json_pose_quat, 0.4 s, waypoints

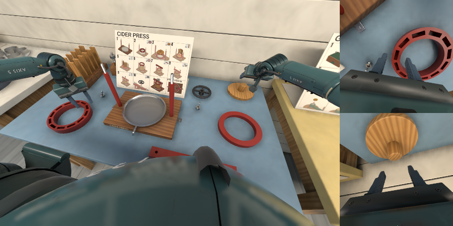R 755 -250 823, 69 -1 -72, 2 100 1, 62. L 409 529 778, 0 -1 -100, -73 68 -1, 50. Base. Head 14 51. Camera 103 19 1216, 61 16 -77, 25 -97 0
{"right": {"position": [0.755, -0.250, 0.823], "rotation": [0.372, 0.008, 0.928, 0.000], "gripper": 0.062}, "left": {"position": [0.409, 0.529, 0.778], "rotation": [0.000, -0.401, 0.916, -0.003], "gripper": 0.050}, "base": [0.000, 0.000, 0.000], "head": [0.249, 0.885]}

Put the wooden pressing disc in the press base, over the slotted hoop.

{"right": {"position": [0.755, -0.249, 0.823]}, "left": {"position": [0.409, 0.530, 0.746], "rotation": [0.001, -0.401, 0.916, -0.004]}, "head": [0.247, 0.885]}
